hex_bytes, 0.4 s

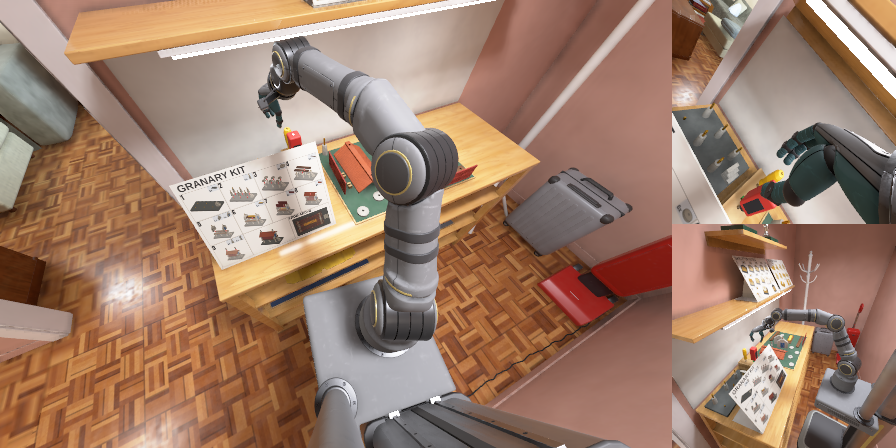R -169 365 568, -7 99 10, -64 -12 76, 35, tips 13 15 105, 18 63 105, 3 63 105. Base. Head -15 58. Camera 715, 0 85 53, 100 0 0

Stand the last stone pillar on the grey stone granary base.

7FB802802800800800910800800800800800800800800800A69420962800800
